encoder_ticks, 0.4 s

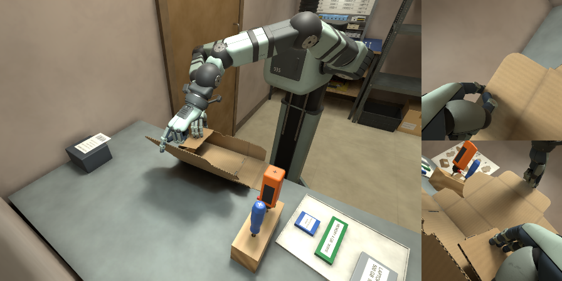R joints 57 63 103 117 19 13 -91, 484 -117 878, 15 40 -91, 77 53 36, 80, tips 14 -7 103, 17 81 106, 3 90 105, -10 90 102. L joints 120 -9 36 56 43 -14 -7, 691 40 1017, 9 1 -100, -99 -13 -9, 0, tips 28 -66 80, 24 -93 101, 5 -33 54, -9 -32 50. Torso joints 722. Base. Camera 927 461 1391, -51 -61 -61, -76 65 -2
2702,2767,3216,3381,2268,2191,1010,80,14,-7,103,17,81,106,3,90,105,-10,90,102,3412,1943,2453,2681,2541,1888,1970,0,28,-66,80,24,-93,101,5,-33,54,-9,-32,50,722,0,0,2048

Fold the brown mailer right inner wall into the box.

2700,2765,3215,3377,2268,2191,1009,76,13,-6,103,17,75,107,3,89,105,-10,90,102,3544,1968,2520,2901,2590,1931,2068,0,28,-66,80,24,-92,102,5,-33,54,-9,-32,50,723,0,0,2048
